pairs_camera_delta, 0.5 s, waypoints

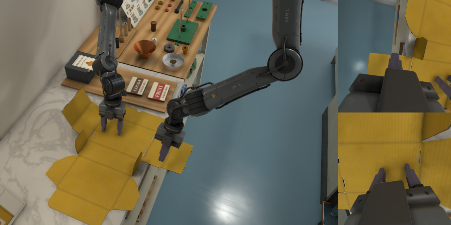R -233 70 1328, -12 85 52, -98 -19 10, 56. L -24 163 1195, -29 86 43, -91 -38 14, 0. Base. Camera 1078, 5 -65 -75

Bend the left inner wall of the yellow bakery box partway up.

R: position x=+4 y=+4 z=+8 rotation rx=-0.3 ry=+0.4 rz=+0.0 grip=+1 | L: position x=+99 y=+5 z=+29 rotation rx=-4.8 ry=+2.1 rz=-2.1 grip=+1 | base forward=+0 left=+0 turn_left=+0.0
